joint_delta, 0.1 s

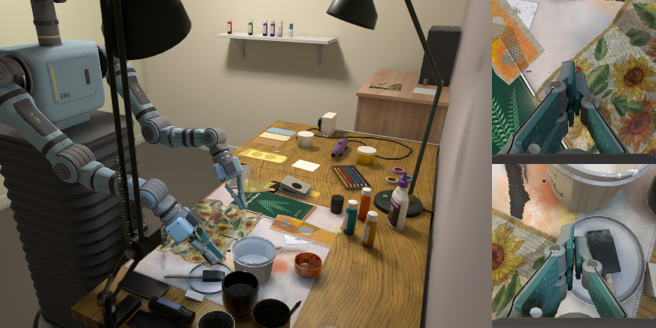R joints 40 -8 45 2 -44 -23, 631 -104 37, 65 17 -74, 38 -92 12, 0. L joints 34 -4 66 12 -65 -46, 596 127 66, 56 -25 -79, -64 -74 -22, 0. Torso joints 352. Camera 1060 -776 670, -41 81 -42, 89 45 1

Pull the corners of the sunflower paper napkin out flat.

R502501495503502499499 L500500500500500500501
